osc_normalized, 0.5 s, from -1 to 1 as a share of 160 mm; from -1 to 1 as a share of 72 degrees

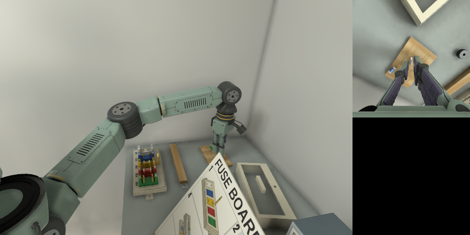R 854 64 52, 0 0 -100, -98 -22 0, 12. Base. Camera 336 -334 524, 53 71 -46, 81 -59 2

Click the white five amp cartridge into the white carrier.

[-0.001, -0.001, -0.128, 0.000, 0.000, 0.018, 0.80, 0.000, 0.000, 0.000]
